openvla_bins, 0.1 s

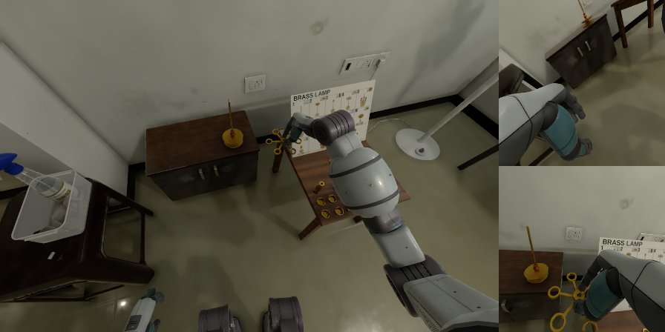R 149 -113 768, -37 45 82, 12 -85 52, 9, tips 22 36 153, 25 75 155, 9 56 78. L -339 538 699, 0 54 84, 12 84 -53, 45, tips 21 -25 153, 30 -91 154, 6 -91 154. Base. Head -7 58. Camera 1214, 0 -53 -85

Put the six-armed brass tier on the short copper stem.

118 112 129 128 123 120 0 128 128 128 128 128 128 128 128 128 128 128 128 128 128 128 98 128 128 128 128 128 128 128 128 128 128 128 128 128 128
